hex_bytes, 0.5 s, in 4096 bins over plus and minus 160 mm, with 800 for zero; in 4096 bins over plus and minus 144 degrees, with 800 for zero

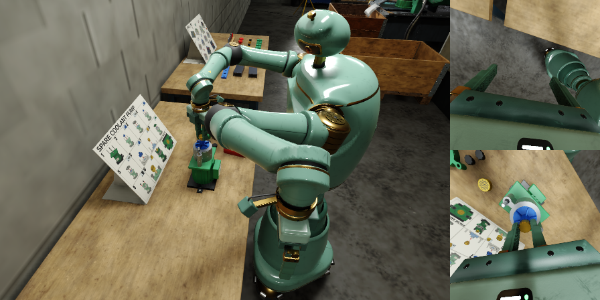R -81 616 858, 0 100 0, 74 0 -67, 23. L 126 493 308, 0 100 0, 10 0 99, 110. Base. Camera 853, 1 63 78, 100 -2 0

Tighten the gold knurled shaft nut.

803809805801802B8BFFF800800800800800800000800800800
